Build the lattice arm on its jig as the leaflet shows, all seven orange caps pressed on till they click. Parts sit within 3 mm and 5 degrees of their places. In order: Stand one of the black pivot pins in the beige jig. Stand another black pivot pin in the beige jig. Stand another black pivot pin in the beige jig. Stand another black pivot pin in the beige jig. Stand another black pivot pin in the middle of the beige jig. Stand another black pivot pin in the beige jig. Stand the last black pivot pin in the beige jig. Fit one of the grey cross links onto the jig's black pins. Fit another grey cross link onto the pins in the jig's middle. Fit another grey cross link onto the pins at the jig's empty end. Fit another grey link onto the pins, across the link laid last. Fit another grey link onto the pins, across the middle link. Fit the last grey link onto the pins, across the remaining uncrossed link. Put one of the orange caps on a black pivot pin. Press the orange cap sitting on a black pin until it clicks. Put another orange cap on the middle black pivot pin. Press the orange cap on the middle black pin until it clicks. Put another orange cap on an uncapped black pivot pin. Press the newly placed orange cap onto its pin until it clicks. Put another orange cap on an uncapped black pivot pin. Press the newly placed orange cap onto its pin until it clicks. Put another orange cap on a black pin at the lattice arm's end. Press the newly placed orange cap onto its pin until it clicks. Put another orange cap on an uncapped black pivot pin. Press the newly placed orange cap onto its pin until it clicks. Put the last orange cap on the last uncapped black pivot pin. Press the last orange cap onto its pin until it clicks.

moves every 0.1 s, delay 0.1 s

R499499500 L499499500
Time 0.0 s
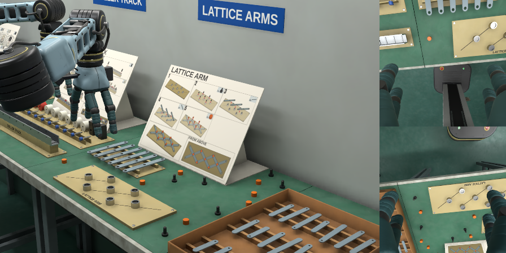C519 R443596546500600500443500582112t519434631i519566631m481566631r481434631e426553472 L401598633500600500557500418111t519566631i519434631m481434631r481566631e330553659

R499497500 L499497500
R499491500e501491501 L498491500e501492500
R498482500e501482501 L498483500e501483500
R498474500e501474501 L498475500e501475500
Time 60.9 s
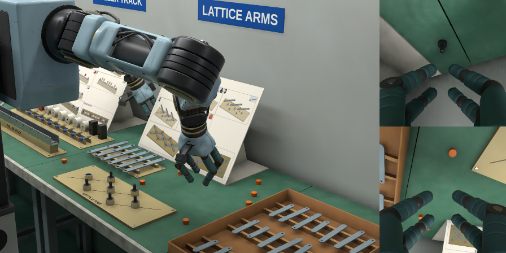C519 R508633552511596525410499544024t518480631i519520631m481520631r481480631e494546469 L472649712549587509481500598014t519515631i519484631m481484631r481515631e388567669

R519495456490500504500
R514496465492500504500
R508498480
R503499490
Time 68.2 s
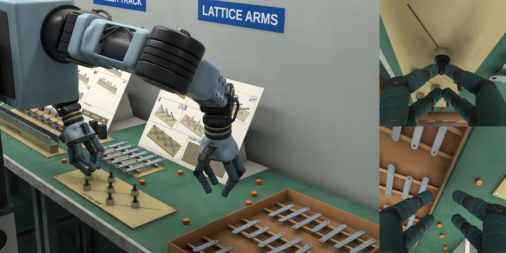C519 R516631537506599513410499544024t518480631i519520631m481520631r481480631e489543464 L429652610538587467566500575003t519508631i519489632m481493630r481506630e356568670

hold
hold
hold
hold
hold
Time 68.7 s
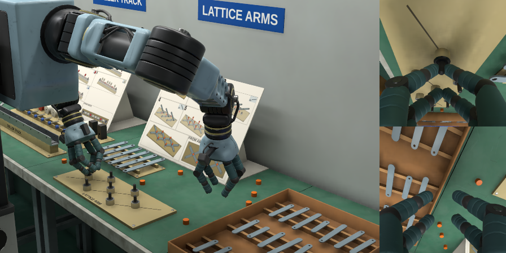C519 R516631537506599513410499544024t518480631i519520631m481520631r481480631e489543465 L429652610538587467566500575003t519508631i519489632m481493630r481506630e356568670

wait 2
L500501500t500497499i500504498m500502499r500498499
Lt500501500i500501500m500499500r500499500
Lt500502500i500498500m500498500r500502500
L499500500t500504500i500496500m500496500r500504500
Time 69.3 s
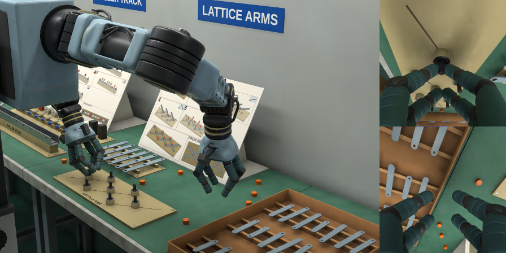C519 R516631537506599513410499544024t518480631i519520631m481520631r481480631e489543465 L429652610538587467566500575004t519509631i519488632m481492631r481507631e356568670

L499499500t500507500i500493500m500493500r500508500
L499496500i500495499r500508500
L499487500i500498499m500495500
L499479500500499500500
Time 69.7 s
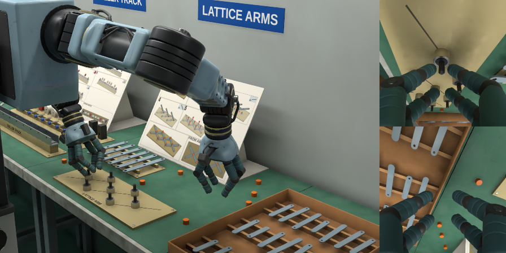C519 R516631537506599513410499544024t518480631i519520631m481520631r481480631e489543465 L429652610538587467566500575015t519515631i519483632m481487631r481513631e356568670

L502479505501494502500i500501500
L506486510503487504500t500503500i500498500m500496501r500504501e501496502
L510494515504483505500e505501501
L511499516504481505500e508504500
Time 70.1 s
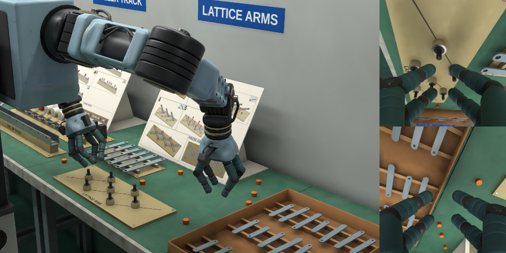C519 R516631537506599513410499544024t518480631i519520631m481520631r481480631e489543465 L431645613538589473558500581019t519518631i519483631m481484631r481517631e355566671

L511501516504480506500m500498500r500502500e510506500
L510501516503480506500e512505500
L511501516503480506500
L511502517503480507500
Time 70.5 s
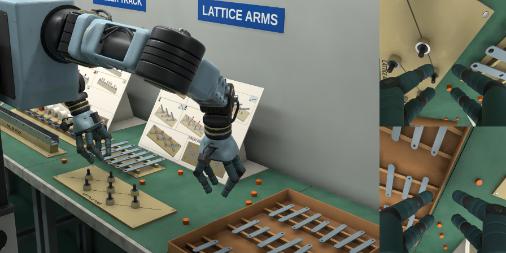C519 R516631537506599513410499544024t518480631i519520631m481520631r481480631e489543464 L435645619536592486536500593022t519519631i519481631m481481631r481519631e359568671

L511502517503480507500
L510502517502480507500
L511502517502480507500
L511502517501480507500
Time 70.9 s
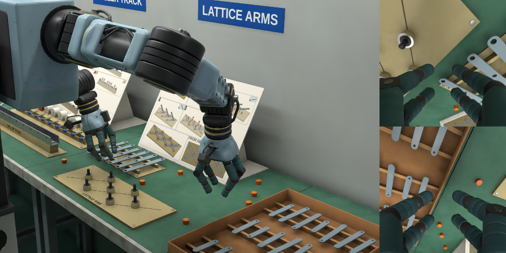C519 R516631537506599513410499544024t518480631i519520631m481520631r481480631e489543464 L438646625530595495515500599022t519519631i519481631m481481631r481519631e363569671

L511502517501480507500
L511501517500480507500
L511501517500480507500e516501499
L511502517499480507500e516501498
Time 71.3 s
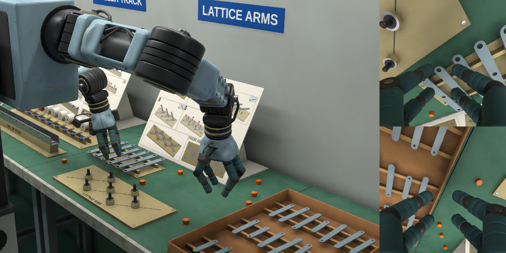C519 R516631537506599513410499544024t518480631i519520631m481520631r481480631e489543464 L442647632522598502490500599022t519519631i519481631m481481631r481519631e369571670

L511502517499480507500e516500498
L511501517498480506500
L511501517498481506500
L511502518497481506500
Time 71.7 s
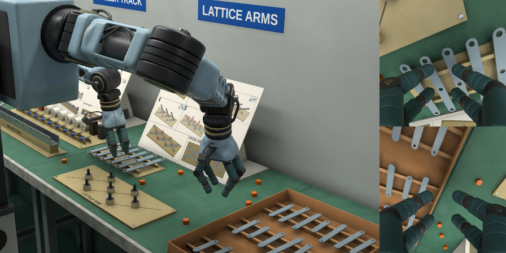C519 R516631537506599513410499544024t518480631i519520631m481520631r481480631e489543464 L446648639511599504462500592022t519519631i519481631m481481631r481519631e375572670

L510503518497480506500
L510503517497481506500
L508505514497484505500
L506507511498488503500
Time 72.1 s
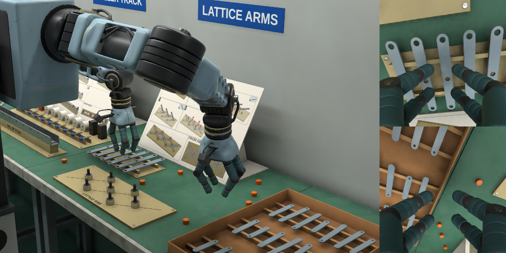C519 R516631537506599513410499544024t518480631i519520631m481520631r481480631e489543464 L450649645503600502443500582022t519519631i519481631m481481631r481519631e379572669

L503506507499493502500
hold
L499500501500499500500
hold
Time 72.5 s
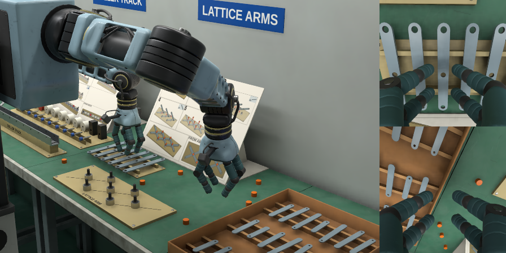C519 R516631537506599513410499544024t518480631i519520631m481520631r481480631e489543464 L452651648499600500434500575022t519519631i519481631m481481631r481519631e381574668

hold
L498506499
L498511499
L498515499
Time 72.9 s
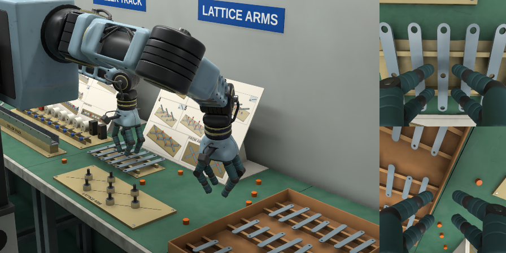C519 R516631536506599513410499544024t518480631i519520631m481520631r481480631e489543464 L451652648500600500434500575022t519519631i519481631m481481631r481519631e381574668

L498515500
L498510500
hold
hold
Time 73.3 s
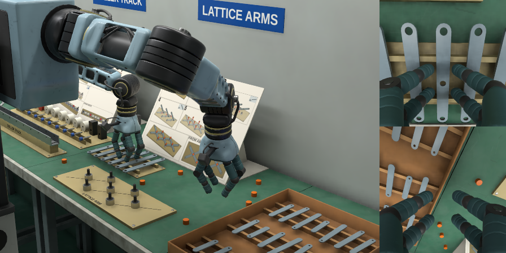C519 R516631537506599513410499544024t518480631i519520631m481520631r481480631e489543464 L451657648500600500434500575022t519519631i519481631m481481631r481519631e382576666

L499500500t500495500i500505500m500505500r500495500
hold
Lt500495500i500505500m500505500r500495500
Lt500497500i500505500m500505500r500495500
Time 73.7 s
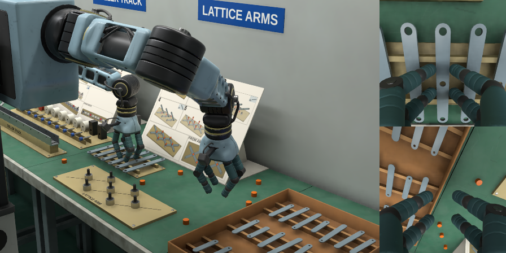C519 R516631536506599513410499544024t518480631i519520631m481520631r481480631e489543464 L451657648500600500434500575014t519515632i519485632m481485632r481516632e382576666

Lt500495498i500507497m500507497r500493497
Lt500487494i500518491m500518491r500482491
Lt500480490i500528484m500528484r500471484
Lt500482491r500473485
L499500500t500488494i500519490m500519490r500481490
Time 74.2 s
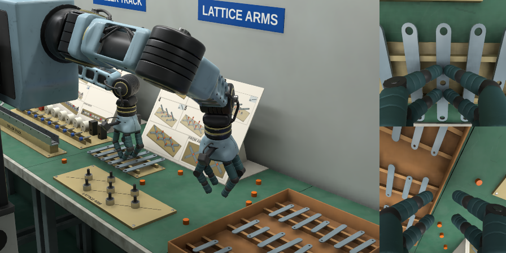C519 R516631536506599513410499544024t518480631i519520631m481520631r481480631e489543464 L451656648500600500434500575001t519509629i519492628m481492628r481509628e382576667

L499491500i500520489m500520489r500480489
L499481497500501500500t500487493i500521488m500521488r500478488
L501477481500507500500t500486493i500522487m500523487r500477487
L503480462500513500500t500485492i500523486m500524486r500476486
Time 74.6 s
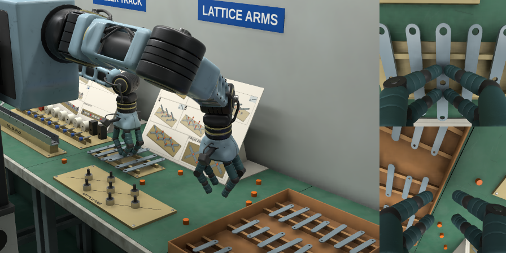C519 R516631537506599513410499544024t518480631i519520631m481520631r481480631e489543464 L451651646500600500436500577001t519509629i519491629m481491629r481509629e381574667

L504487448500518500500e522501493
L505491442500520500500
L505493441500521500500
L505494441500521500500
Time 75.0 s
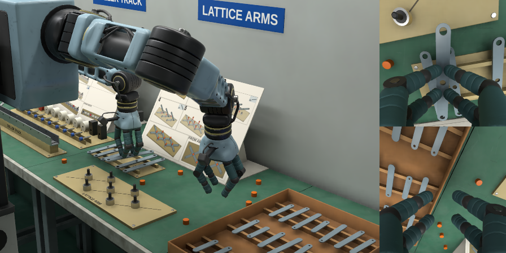C519 R516631536506599513410499544024t518480631i519520631m481520631r481480631e489543464 L454648626500600501456499590001t519509629i519491629m481491629r481509629e390575664

L505494441499521500500
L505494440499521500500
L505494440499521500500
L505494440500521500500
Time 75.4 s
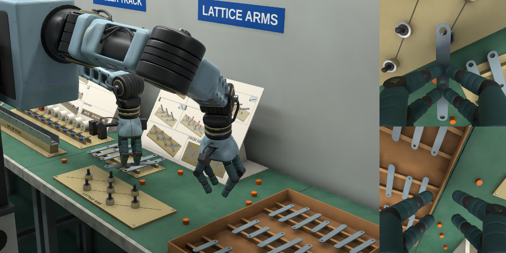C519 R516631536506599513410499544024t518480631i519520631m481520631r481480631e489543464 L458645604500600500481500598001t519509629i519491629m481491629r481509629e403578656

L505495441500521500500
L505495441499521499500
L504496441499520499500e531500461
L504499443499519499500
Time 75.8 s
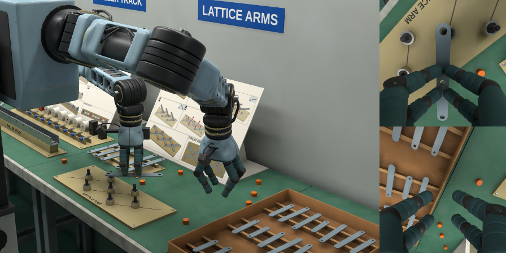C519 R516631536506599513410499544024t518480631i519520631m481520631r481480631e489543464 L461644583500600500508500600001t519509629i519491629m481491629r481509629e415579643

L503505455500516500500
L502511469499511500500
L500509484499506499500
L499505494
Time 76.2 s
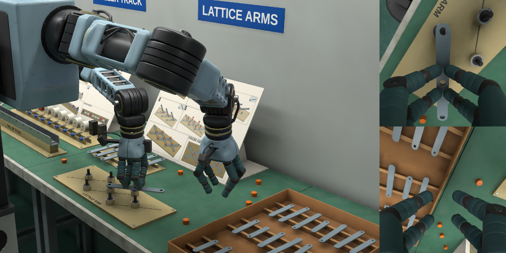C519 R516631536506599513410499544024t518480631i519520631m481520631r481480631e489543464 L463647570499600500523500597001t519509629i519491629m481491629r481509629e421580633

hold
hold
hold
hold
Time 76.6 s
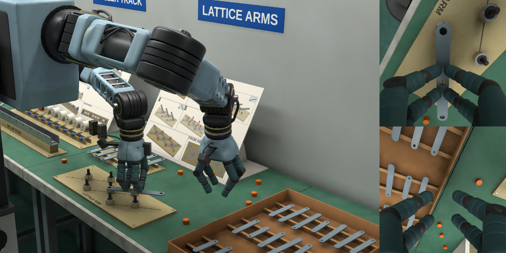C519 R516631537506599513410499544024t518480631i519520631m481520631r481480631e489543464 L463647569500600500524500597001t519509629i519491629m481491629r481509629e421580633

L499502500
L499504500
L499506500
L499506500
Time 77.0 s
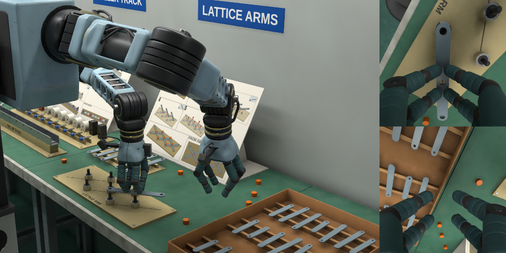C519 R516631536506599513410499544024t518480631i519520631m481520631r481480631e489543464 L463648569500600500524500597001t519509629i519491629m481491629r481509629e421581633

L498506500
L498506500
L499506500
L499507500
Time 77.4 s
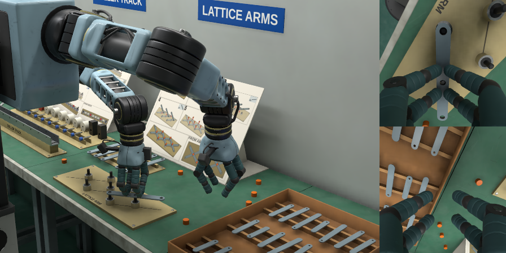C519 R516631536506599513410499544024t518480631i519520631m481520631r481480631e489543464 L463651569500600500524500597001t519509629i519491629m481491629r481509629e421582632

L499507500
L499506500
L499506501
hold
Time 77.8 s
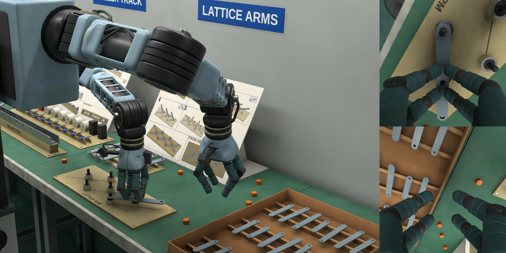C519 R516631536506599513410499544024t518480631i519520631m481520631r481480631e489543464 L463654569500600500524500597001t519509629i519491629m481491629r481509629e420583631

L499502500500500500500
hold
hold
hold
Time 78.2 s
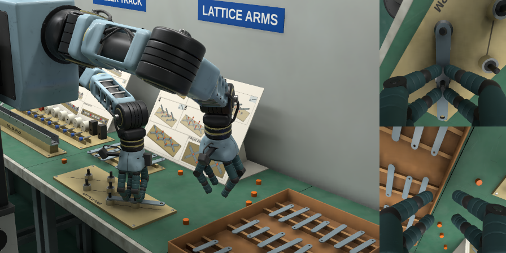C519 R516631537506599513410499544024t518480631i519520631m481520631r481480631e489543464 L463654569500600500524500597001t519509629i519491629m481491629r481509629e420583631

L499500500i500524486
L499501500t500489495i500519490m500519490r500481490
Lt500500499i500505497m500505497r500495497
Lt500509502i500492502m500492502r500508502
L499500500t500511502i500488502m500488502r500511502
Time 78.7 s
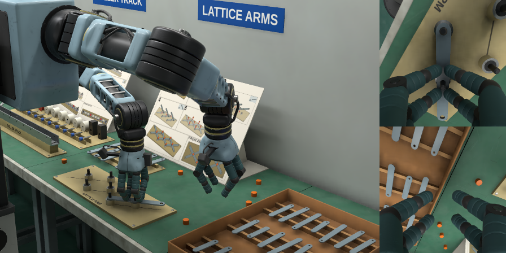C519 R516631536506599513410499544024t518480631i519520631m481520631r481480631e489543464 L463654569500600500524500597002t519510629i519492628m481492629r481509629e420583631

L499497500t500512503i500486503m500486503r500513503
L499487500i500491502r500511502
L498477504500499500500t500502501i500497501m500497501r500504501
L494477521500494500500t500499500r500499500
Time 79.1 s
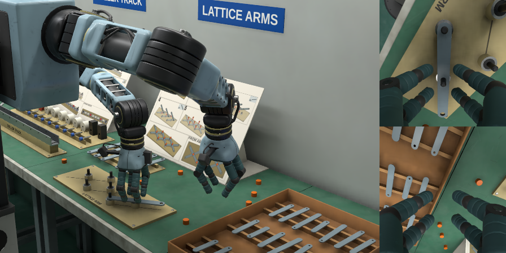C519 R516631536506599513410499544024t518480631i519520631m481520631r481480631e489543464 L463652569500600500524500597026t519521631i519479631m481479631r481521631e420582631

L490483540500489500500i500501500m500502500r500498500
L486492555500484500500t500498500
L485498561500482500500i500501500r500499500
L485501563500482501500t500499500
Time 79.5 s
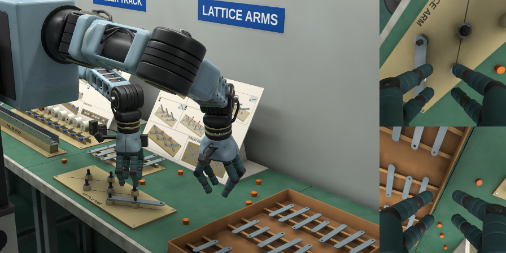C519 R516631536506599513410499544024t518480631i519520631m481520631r481480631e489543464 L459646583501600500510500600023t519520631i519480631m481480631r481520631e415580642

L485502562501482501500
L485502562501482501500
L485502562501482501500
L485502562500482500500e461487530
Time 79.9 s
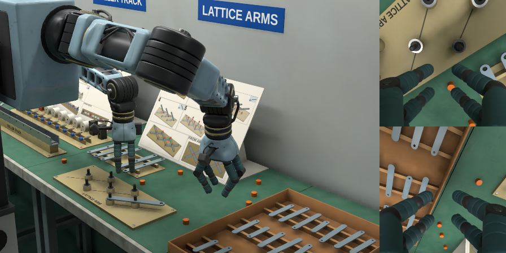C519 R516631536506599513410499544024t518480631i519520631m481520631r481480631e489543464 L453647606500600500487500599022t519519631i519480631m481481631r481519631e401578657

L484502562500482500500
L485501562501482500500
L485501562501482500500
L485502561500482500500
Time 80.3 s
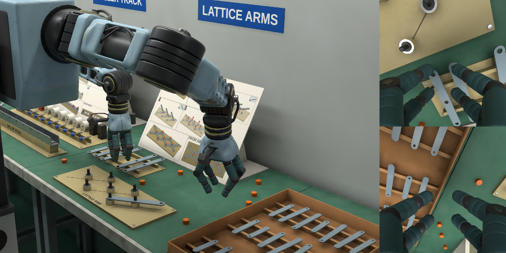C519 R516631537506599513410499544024t518480631i519520631m481520631r481480631e489543464 L447647628500600500465500594022t519519631i519480631m481481631r481519631e386574667

L485502562500482500500
L485502561501482500500
L485503560501482501500
L487506550501485501500
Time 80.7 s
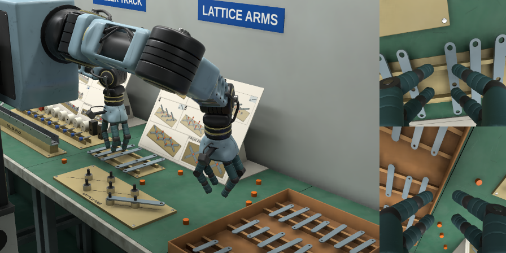C519 R516631537506599513410499544024t518480631i519520631m481520631r481480631e489543464 L440649653500600500442500582022t519519631i519480631m481481631r481519631e370569671

L490507538500489500500
L494506521
L497503509501497500500
L499500502501499500500
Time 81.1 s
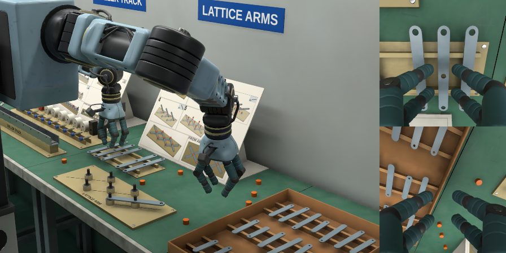C519 R516631537506599513410499544024t518480631i519520631m481520631r481480631e489543464 L438651663500600499434500575022t519519631i519480631m481481631r481519631e367568671

hold
hold
hold
L500506499
L500512499e506502499
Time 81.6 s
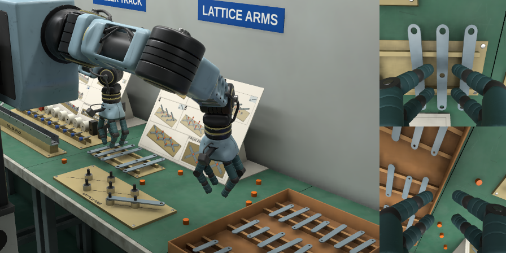C519 R516631537506599513410499544024t518480631i519520631m481520631r481480631e489543464 L438651663500600500434500575022t519519631i519480631m481481631r481519631e367568671

L500516499
L499515500
L499511499
hold
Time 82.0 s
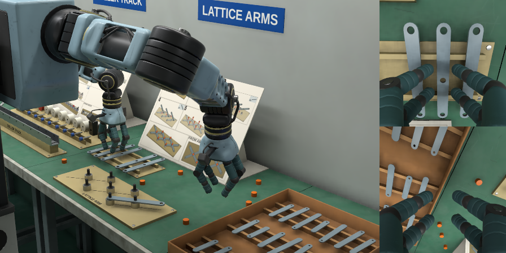C519 R516631537506599513410499544024t518480631i519520631m481520631r481480631e489543464 L438656663500600500434500575022t519519631i519480631m481481631r481519631e369569671

hold
Lt500494500i500505500m500506500r500495500
hold
Lt500494500i500505500m500506500r500495500
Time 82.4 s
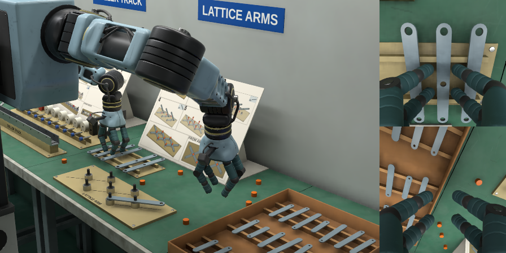C519 R516631537506599513410499544024t518480631i519520631m481520631r481480631e489543464 L438657663500600500434500575021t519518631i519481631m481481631r481519631e369570671

Lt500499500r500495500
Lt500492497i500512496m500512495r500488496
Lt500484492i500523489m500524488r500477489
L499498500t500478489i500532482m500532481r500469482
L499490500t500481491i500528484m500529484r500472484
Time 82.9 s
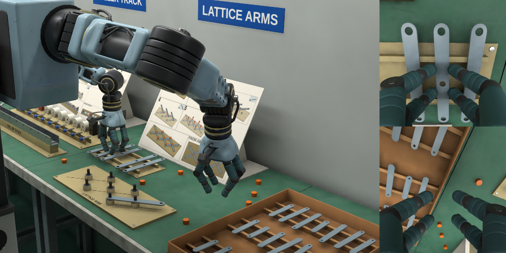C519 R516631537506599513410499544024t518480631i519520631m481520631r481480631e489543464 L438657663500600500434500575011t519513631i519485631m481486631r481514631e369570671

L499482498500501500500i500521488m500522487r500478487
L500478484500507500500i500522488m500523487r500477487
L500482466500513500500i500523487m500524486r500476486
L501488453500518500500t500484492i500524486m500525485r500475485
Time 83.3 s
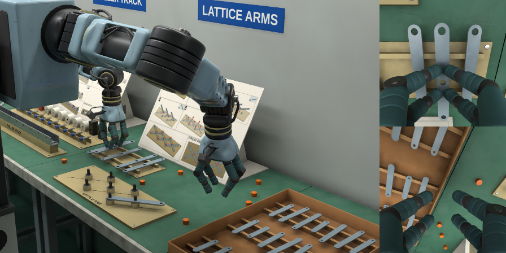C519 R516631537506599513410499544024t518480631i519520631m481520631r481480631e489543464 L438652661500600500436500577000t519508629i519491629m481492629r481509629e368568671

L501493448500520500500
L502496446499521500500
L501497446499520500500
L501496446499520500500e525507493
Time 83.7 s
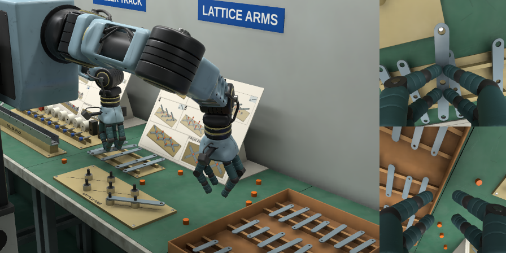C519 R516631536506599513410499544024t518480631i519520631m481520631r481480631e489543464 L440648643500600500456500590001t519508629i519491629m481492629r481509629e372570671

L500496446500520500500e528508491
L501496446500521500500e531508489
L501496446500521500500
L501497447499521500500
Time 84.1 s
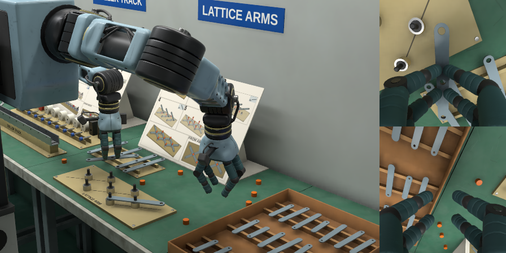C519 R516631537506599513410499544024t518480631i519520631m481520631r481480631e489543464 L441647624500600500480500598001t519508629i519491629m481492629r481509629e382573668

L501497447499521500500
L500497447499520500500
L500498449500519500500
L500501457500516500500
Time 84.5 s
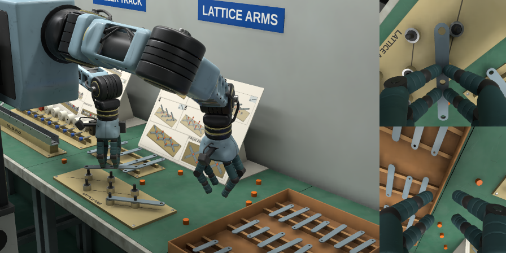C519 R516631536506599513410499544024t518480631i519520631m481520631r481480631e489543464 L443646604500600500507500600001t519508629i519491629m481491630r481509629e394577661

L500504467499513500500
L499503481
hold
L499500499
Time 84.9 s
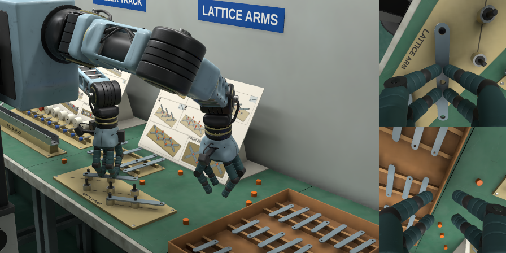C519 R516631536506599513410499544024t518480631i519520631m481520631r481480631e489543465 L444647591500600500524500597001t519508629i519491629m481491630r481509629e403580654

hold
hold
L499500500
L499502500500501499500
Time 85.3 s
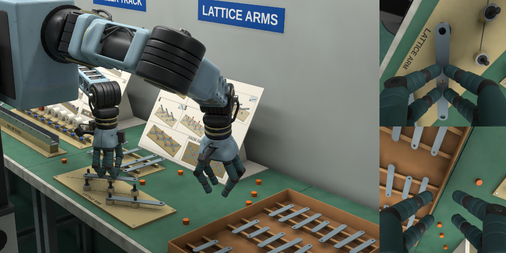C519 R516631537506599513410499544024t518480631i519520631m481520631r481480631e489543465 L444647591500600500524500597001t519508629i519491629m481491630r481509629e403580654

L499505500
L499506501500502500500
L499506500
L499506500
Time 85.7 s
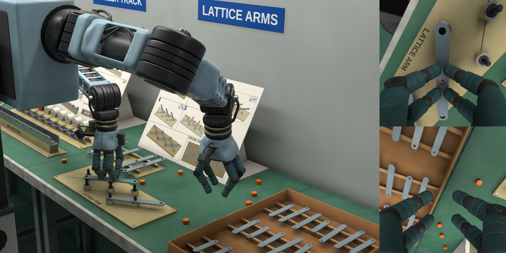C519 R516631536506599513410499544024t518480631i519520631m481520631r481480631e489543464 L444649591500600500526500597001t519508629i519491629m481491630r481509629e403581654

L499507500
L499507500
L499507500
L499506500500500499500
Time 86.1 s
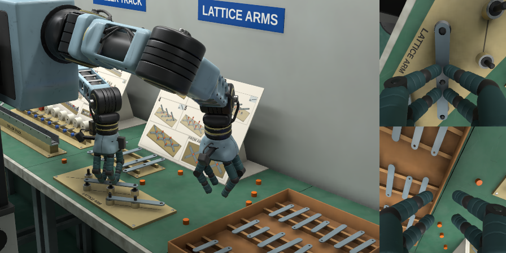C519 R516631536506599513410499544024t518480631i519520631m481520631r481480631e489543464 L444652591500600500526500597001t519508629i519491629m481491630r481508629e403581653

L499506500
L499506500
hold
L499502500
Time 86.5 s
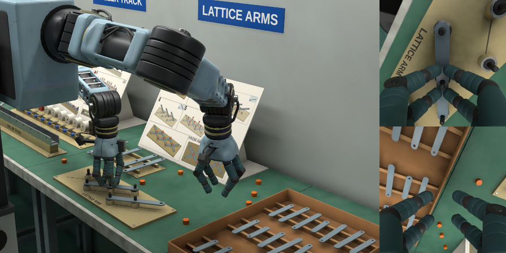C519 R516631537506599513410499544024t518480631i519520631m481520631r481480631e489543465 L444654591500600500526500597001t519508629i519491630m481491630r481508629e402582653

hold
hold
hold
Lt500485492m500525485r500477486
Lt500492496i500515492m500515491r500486492
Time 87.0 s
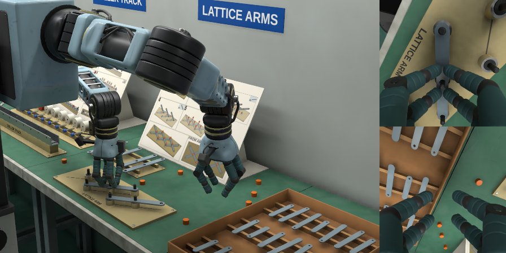C519 R516631536506599513410499544024t518480631i519520631m481520631r481480631e489543465 L444654591500600500525500597001t519508629i519491630m481491630r481509629e402583653

L499501500t500504500i500499499m500499499r500502499
Lt500511502i500490501m500490501r500511502
L499500500t500512502i500488502m500487502r500512502
L499497500t500512502i500486502m500486502r500512502e504496501
